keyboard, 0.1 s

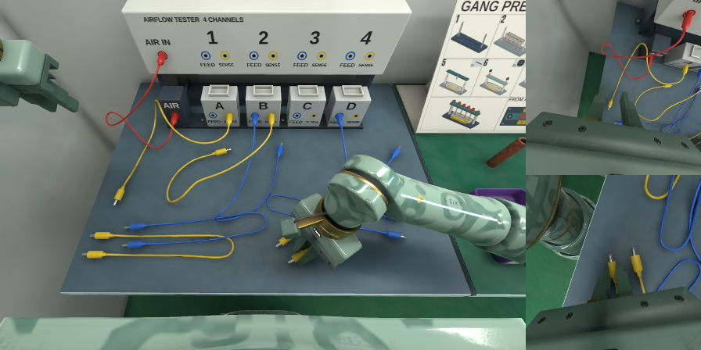R 74 491 117, -29 94 -19, -54 0 84, 12. L -337 293 314, 0 94 34, 100 0 -1, 26. Base. Head 0 59. Camera 506, 0 86 52, 100 0 0

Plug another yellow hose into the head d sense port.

R> d1 r11 w3 q2 x12
